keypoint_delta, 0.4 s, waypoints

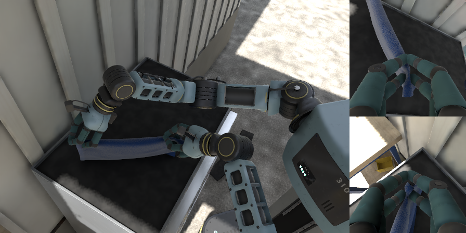R -207 639 399, -53 79 -30, -40 8 91, 0, tips 19 -4 131, 19 5 133, -19 8 128, -19 -9 130. L 58 638 425, -61 62 49, 32 -38 87, 0, tips 19 4 131, 19 -5 133, -19 -9 130, -19 9 130. Camera 793, 8 78 62, 99 -10 0

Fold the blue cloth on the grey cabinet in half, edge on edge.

R500518496t500529478i500456460m500465474r500538471 L500517498500502496501501496t500470479i500545460m500539469r500462471
